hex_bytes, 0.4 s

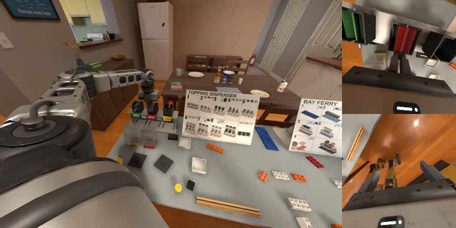R 347 319 -107, 0 100 0, 71 0 -71, 110. L -124 406 569, 0 100 -2, 99 0 -17, 7. Base. Head 45 38. Camera 580, 0 61 79, 100 0 0

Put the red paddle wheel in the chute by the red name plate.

8008008008008008000008007FB8C9800800800FFF800800800800800
